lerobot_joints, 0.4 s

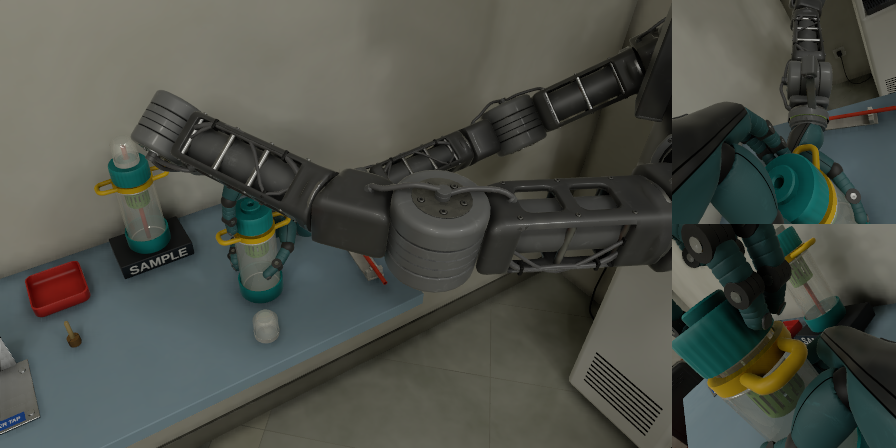R joints 55 -13 -67 50 14 -17 109, 629 312 71, 6 93 -35, 100 -7 0, 48, tips 14 13 124, 20 73 125, 4 77 125, -13 81 122. L joints 92 38 -87 48 125 -95 -87, 628 292 168, -2 0 -100, 18 98 0, 66, tips 14 -2 124, 24 -83 125, 6 -84 126, -10 -43 56. Torso joints 254. Base. Camera 231 874 727, 31 -70 -65, -92 -40 0
{"right_j1.pos": 54.6, "right_j2.pos": -13.1, "right_j3.pos": -67.1, "right_j4.pos": 49.6, "right_j5.pos": 14.0, "right_j6.pos": -17.0, "right_j7.pos": 109.0, "right_grip.pos": 50, "right_thumb_x.pos": 14.0, "right_thumb_y.pos": 12.5, "right_thumb_z.pos": 123.6, "right_index_x.pos": 20.4, "right_index_y.pos": 73.3, "right_index_z.pos": 124.6, "right_middle_x.pos": 3.9, "right_middle_y.pos": 77.2, "right_middle_z.pos": 125.1, "right_ring_x.pos": -12.6, "right_ring_y.pos": 80.6, "right_ring_z.pos": 121.8, "left_j1.pos": 91.8, "left_j2.pos": 37.6, "left_j3.pos": -86.9, "left_j4.pos": 47.8, "left_j5.pos": 125.3, "left_j6.pos": -94.6, "left_j7.pos": -87.2, "left_grip.pos": 69, "left_thumb_x.pos": 14.0, "left_thumb_y.pos": -1.8, "left_thumb_z.pos": 124.2, "left_index_x.pos": 24.0, "left_index_y.pos": -82.6, "left_index_z.pos": 125.5, "left_middle_x.pos": 6.2, "left_middle_y.pos": -83.6, "left_middle_z.pos": 125.9, "left_ring_x.pos": -10.1, "left_ring_y.pos": -42.7, "left_ring_z.pos": 55.7, "t1.pos": 254.4, "forward.pos": 0.0, "left.pos": 0.0, "turn_left.pos": 0.0}

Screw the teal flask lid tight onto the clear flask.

{"right_j1.pos": 54.5, "right_j2.pos": -12.9, "right_j3.pos": -66.9, "right_j4.pos": 49.9, "right_j5.pos": 13.6, "right_j6.pos": -17.0, "right_j7.pos": 109.0, "right_grip.pos": 35, "right_thumb_x.pos": 12.8, "right_thumb_y.pos": 40.6, "right_thumb_z.pos": 118.7, "right_index_x.pos": 20.1, "right_index_y.pos": 56.4, "right_index_z.pos": 120.8, "right_middle_x.pos": 4.2, "right_middle_y.pos": 66.3, "right_middle_z.pos": 122.3, "right_ring_x.pos": -12.1, "right_ring_y.pos": 75.6, "right_ring_z.pos": 121.1, "left_j1.pos": 95.9, "left_j2.pos": 55.3, "left_j3.pos": -93.5, "left_j4.pos": 78.7, "left_j5.pos": 114.5, "left_j6.pos": -61.5, "left_j7.pos": -35.6, "left_grip.pos": 72, "left_thumb_x.pos": 15.3, "left_thumb_y.pos": -4.8, "left_thumb_z.pos": 124.2, "left_index_x.pos": 24.0, "left_index_y.pos": -89.6, "left_index_z.pos": 125.5, "left_middle_x.pos": 6.1, "left_middle_y.pos": -89.6, "left_middle_z.pos": 124.9, "left_ring_x.pos": -10.1, "left_ring_y.pos": -40.8, "left_ring_z.pos": 64.6, "t1.pos": 253.6, "forward.pos": -0.1, "left.pos": 0.1, "turn_left.pos": 0.0}
